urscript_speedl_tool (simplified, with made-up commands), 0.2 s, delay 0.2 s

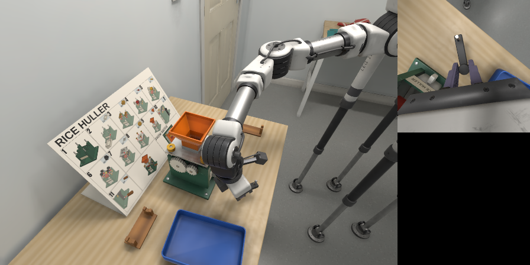R 104 548 321, 30 94 14, 43 0 -90, 23. Base. Camera 614, -2 69 72, 100 2 0

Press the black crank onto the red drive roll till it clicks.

speedl(in_tool([0.127, -0.108, -0.186, 0.05, -0.61, -0.39]), a=5)
rq_move(255)
set_base([0.000, 0.000, 0.00])
